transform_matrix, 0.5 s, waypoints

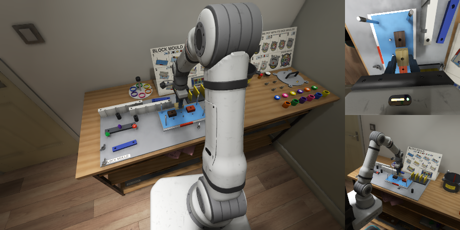R 543 50 107, 0 0 -100, 98 20 0, 33. Base. Camera 0 142 678, 63 -6 -77, -10 -99 0
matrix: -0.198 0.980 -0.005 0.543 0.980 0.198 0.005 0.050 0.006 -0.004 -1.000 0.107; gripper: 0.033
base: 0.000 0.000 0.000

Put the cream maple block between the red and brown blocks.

matrix: -0.206 0.978 -0.005 0.543 0.978 0.206 0.005 0.035 0.006 -0.004 -1.000 0.075; gripper: 0.027
